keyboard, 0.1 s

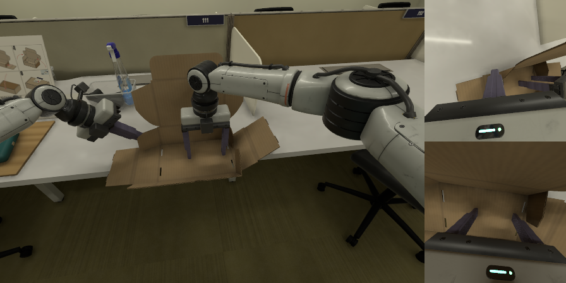R -19 460 421, 0 100 1, 99 0 14, 100. L -232 431 461, 55 76 35, 78 -61 11, 0. Base. Camera 1225, 0 70 72, 100 0 0

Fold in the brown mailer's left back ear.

L> d12 f1 s9 j1
